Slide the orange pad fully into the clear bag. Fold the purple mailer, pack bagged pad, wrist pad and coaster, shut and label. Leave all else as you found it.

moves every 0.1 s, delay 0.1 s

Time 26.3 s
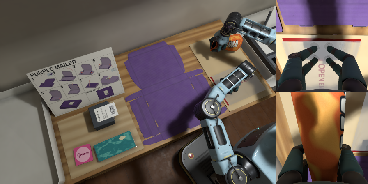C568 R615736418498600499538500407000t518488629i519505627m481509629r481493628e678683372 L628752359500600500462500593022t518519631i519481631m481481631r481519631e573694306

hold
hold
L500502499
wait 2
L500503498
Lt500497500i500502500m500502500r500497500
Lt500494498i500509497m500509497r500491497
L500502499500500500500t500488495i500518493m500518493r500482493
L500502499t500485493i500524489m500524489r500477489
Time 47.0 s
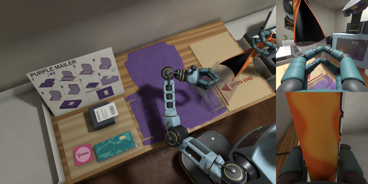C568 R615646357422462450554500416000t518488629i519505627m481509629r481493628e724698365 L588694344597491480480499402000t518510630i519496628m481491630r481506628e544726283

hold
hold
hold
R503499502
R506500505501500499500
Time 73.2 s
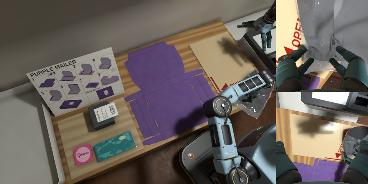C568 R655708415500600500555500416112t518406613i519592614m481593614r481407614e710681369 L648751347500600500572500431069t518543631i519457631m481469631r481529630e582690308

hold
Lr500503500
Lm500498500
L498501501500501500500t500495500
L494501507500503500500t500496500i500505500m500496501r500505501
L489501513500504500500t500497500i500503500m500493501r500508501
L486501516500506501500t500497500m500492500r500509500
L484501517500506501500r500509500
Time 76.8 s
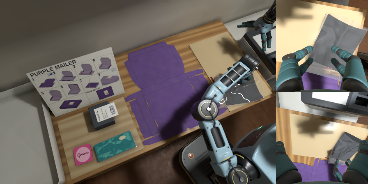C568 R655708415500600500555500416112t518406613i519592614m481593614r481407614e710681369 L637729368531593521554501416045t519531631i519469631m481469631r481532631e565688303

Lt500491498i500514497m500515496r500486497
L501499499501500498500t500496499i500506499m500506499r500495499
Lt500501500i500498500m500498500r500501500
hold
Rt500500501i500501500m500501500r500500501 Lm500495501
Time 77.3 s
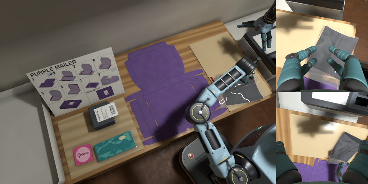C568 R656708415500600500555500416112t518406613i519592614m481593614r481407614e710681369 L639726367542587527555500416031t519525630i519477630m481477630r481524630e560690301

Rt500507506i500494505m500494505r500507506 Lr500502501
Rt500517513i500483512m500483512r500517513
Rt500524515i500476515m500476515r500524515
Rt500521511i500478512m500478512r500522512
hold
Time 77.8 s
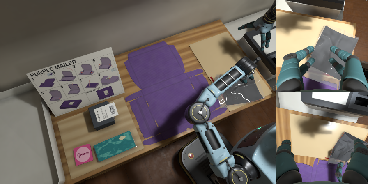C568 R655708415500600500555500416112t518421625i519580624m481580624r481420624e710681369 L639726367542587527555500416039t519528631i519472631m481472631r481528631e560690301

hold
Rm500497502
Ri500499501r500501501
Rt500513501i500487501m500486501r500513501 L489498494496490501500
Rm500488500 L471496486490473502500
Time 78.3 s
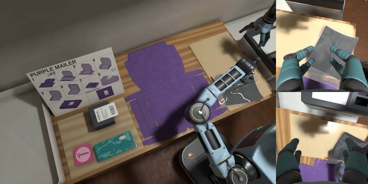C568 R655708415500600500555500416112t518434630i519566631m481566631r481434631e710681369 L639726367542587527555500416039t519528631i519472631m481472631r481528631e560690301

R503501493502497502500t500512500i500488500m500489500r500512500 L455494479485457502500
R509504485503491506500t500511499i500490499m500490499r500510499 L446493475482448503500
R515507477505485510500t500511500i500490500m500489500r500510500 L443492474480445503500
R518509474506482513500t500512500i500489500m500489500r500511500 L443492474479444504500
R519510472506481514500t500512500i500489500m500489500r500511500 L442492475479444504500
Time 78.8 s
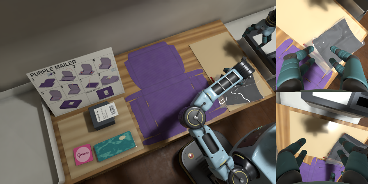C568 R658709411494600503561506421079t518454631i519549631m481549631r481451631e717684367 L622724360524593528591489460039t519528631i519472631m481472631r481528631e552683295

R519510472505481514500t500512500i500489500m500489500r500511500 L441492475479444504500
R518509472505481513500t500511500i500489500m500489500r500511500 L440492475479444503500
R518509472505481513500t500505500i500489500m500489500r500511500 L440492475480444503500
R518509472505480514500t500504500i500495500m500495500r500505500 L439495475484445500500t500501500i500498500m500499500r500501499e482491477
R519510472505480514500i500495500m500495500r500505500 L437499473492445496500r500501499
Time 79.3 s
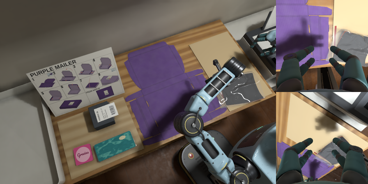C568 R665713400473596508577526442047t518470631i519533632m481533631r481466632e736693355 L596721350504600509590493542039t519528631i519472631m481472631r481528631e545677287

R519510472505480514500t500506499i500493499m500493499r500507499 L435502471499445493500t500502500i500498500m500498500r500502500
R518509472506481513500t500501500i500497500m500497500r500503500 L434504470504445492500m500498500
R518509473506481513500 L434505470505445492500t500503500i500498500m500497500r500503500
R519510473506480514500i500501500m500501500r500499500e518524461 L435506470506445491500r500502500
R519510474505480514500 L435506471506446491500t500502500i500497500m500497500r500503500
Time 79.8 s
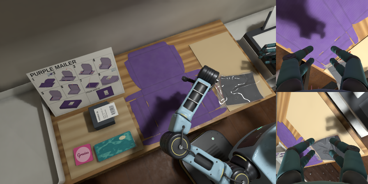C568 R672718389453588505583546468038t518473631i519527631m481527631r481472631e749702339 L569722339507599510531488594044t519530631i519470631m481470631r481530631e530678266

R519510474505480514500 L435506471506446491500
R518511474505481513500 L441505473505451492500t500502500
R517511474506481513500 L452504477504460494500e495510456
R514512475505482513500 L467503484503472496500e499504473
R511513478504485512500 Le500502486
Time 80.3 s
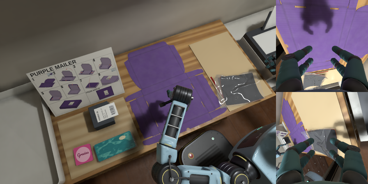C568 R680722378436577497577564496039t518472631i519528631m481528631r481472631e754712322 L543724328507597525457481588049t519533631i519468631m481468631r481533631e523684241

R507515481502490510500
R504515483501494508500
R500516483500497507500
R498516484499499507500 L500499498500500500500
R497517485498500507500e496513479
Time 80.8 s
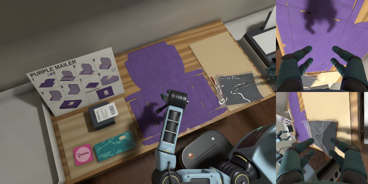C568 R682728369427567490566574510039t518472631i519528631m481528631r481472631e754719311 L539724326505596527446480582049t519533631i519468631m481468631r481533631e523685237

R496517486498500506500 L500500499
R497514489499500505500
R498509492
hold
L500499499
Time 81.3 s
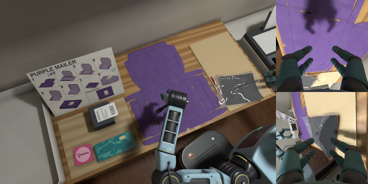C568 R681735364421560489560580508039t518472631i519528631m481528631r481472631e752723303 L539725326506596527446480582049t519533631i519468631m481468631r481533631e523685237

hold
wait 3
R500500500
hold
hold
hold
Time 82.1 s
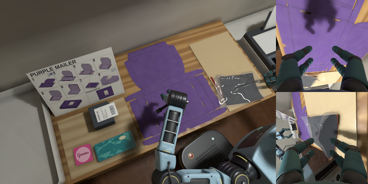C568 R681735364421560488560580508039t518472631i519528631m481528631r481472631e752723303 L539724326506596527446480582049t519533631i519468631m481468631r481533631e523685237

R494503499t500501500i500499500m500499500r500501500
R487508499t500505499i500492499m500492499r500508499
R482511498t500504500i500495500m500495500r500505500
R481512498t500506499i500491498m500491498r500509498
R481512497t500503500i500497500m500497500r500503500
R482512498t500505499i500492498m500492498r500508498e500502505
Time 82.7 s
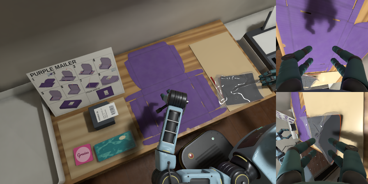C568 R675738364421560488560580508029t518477631i519522631m481522631r481478631e752723304 L539724326506596527446480582049t519533631i519468631m481468631r481533631e523685237

R485510498t500503501i500498501m500498501r500502501
R489507498t500504501i500497501m500497501r500503501
R494504498t500503500i500498501m500498501r500502501
R497502499t500504500i500496501m500496501r500504501
Rt500508497i500489496m500489496r500511496
